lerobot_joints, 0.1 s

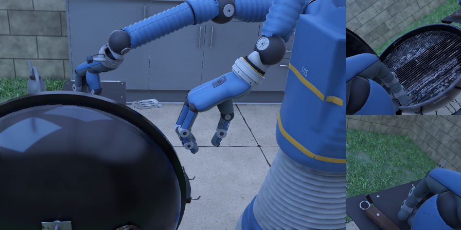R joints 99 -18 10 26 -46 -63 94, 955 -78 783, 8 6 -99, 58 -81 0, 50, tips 27 35 198, 37 111 200, 7 111 200, -22 112 194. L joints 154 -6 -22 129 -67 25 60, 584 384 888, 0 0 -100, -100 0 0, 43, tips 26 -40 198, 37 -110 200, 7 -110 199, -22 -110 194. Torso joints 124. Camera 805 1404 1469, -11 -89 -44, -99 10 5
{"right_j1.pos": 99.5, "right_j2.pos": -18.4, "right_j3.pos": 9.8, "right_j4.pos": 26.4, "right_j5.pos": -46.5, "right_j6.pos": -63.1, "right_j7.pos": 93.8, "right_grip.pos": 33, "right_thumb_x.pos": 26.9, "right_thumb_y.pos": 35.2, "right_thumb_z.pos": 198.3, "right_index_x.pos": 36.7, "right_index_y.pos": 111.0, "right_index_z.pos": 199.7, "right_middle_x.pos": 7.3, "right_middle_y.pos": 111.5, "right_middle_z.pos": 199.6, "right_ring_x.pos": -21.8, "right_ring_y.pos": 112.4, "right_ring_z.pos": 193.8, "left_j1.pos": 154.1, "left_j2.pos": -6.3, "left_j3.pos": -22.4, "left_j4.pos": 129.2, "left_j5.pos": -67.0, "left_j6.pos": 24.8, "left_j7.pos": 59.9, "left_grip.pos": 28, "left_thumb_x.pos": 26.4, "left_thumb_y.pos": -40.5, "left_thumb_z.pos": 197.9, "left_index_x.pos": 37.0, "left_index_y.pos": -109.5, "left_index_z.pos": 199.8, "left_middle_x.pos": 7.3, "left_middle_y.pos": -109.8, "left_middle_z.pos": 199.4, "left_ring_x.pos": -21.7, "left_ring_y.pos": -110.5, "left_ring_z.pos": 193.6, "t1.pos": 124.3}

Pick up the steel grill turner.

{"right_j1.pos": 98.8, "right_j2.pos": -18.5, "right_j3.pos": 9.5, "right_j4.pos": 26.1, "right_j5.pos": -46.6, "right_j6.pos": -62.8, "right_j7.pos": 94.1, "right_grip.pos": 27, "right_thumb_x.pos": 26.9, "right_thumb_y.pos": 40.3, "right_thumb_z.pos": 198.3, "right_index_x.pos": 36.7, "right_index_y.pos": 106.0, "right_index_z.pos": 199.7, "right_middle_x.pos": 7.3, "right_middle_y.pos": 106.5, "right_middle_z.pos": 199.6, "right_ring_x.pos": -21.7, "right_ring_y.pos": 107.4, "right_ring_z.pos": 193.8, "left_j1.pos": 154.1, "left_j2.pos": -6.3, "left_j3.pos": -22.4, "left_j4.pos": 129.2, "left_j5.pos": -67.0, "left_j6.pos": 24.8, "left_j7.pos": 59.9, "left_grip.pos": 28, "left_thumb_x.pos": 26.0, "left_thumb_y.pos": -40.3, "left_thumb_z.pos": 197.5, "left_index_x.pos": 37.7, "left_index_y.pos": -109.1, "left_index_z.pos": 199.5, "left_middle_x.pos": 7.3, "left_middle_y.pos": -109.8, "left_middle_z.pos": 199.3, "left_ring_x.pos": -21.8, "left_ring_y.pos": -110.4, "left_ring_z.pos": 193.7, "t1.pos": 124.3}
